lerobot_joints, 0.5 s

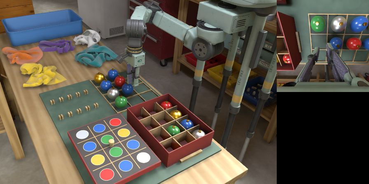R joints 79 100 -73 129 -72 97 52, 570 -75 114, 0 0 -100, 1 -100 0, 22. Torso joints 577. Base. Camera 1076 776 751, -43 -69 -58, -86 52 2
{"j1.pos": 78.8, "j2.pos": 99.5, "j3.pos": -73.0, "j4.pos": 129.2, "j5.pos": -71.8, "j6.pos": 96.6, "j7.pos": 52.3, "grip.pos": 18, "t1.pos": 577.3, "forward.pos": 0.0, "left.pos": 0.0, "turn_left.pos": 0.0}

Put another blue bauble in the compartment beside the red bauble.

{"j1.pos": 85.3, "j2.pos": 97.0, "j3.pos": -75.1, "j4.pos": 127.2, "j5.pos": -75.5, "j6.pos": 97.5, "j7.pos": 43.0, "grip.pos": 18, "t1.pos": 577.5, "forward.pos": 0.0, "left.pos": 0.1, "turn_left.pos": 0.0}
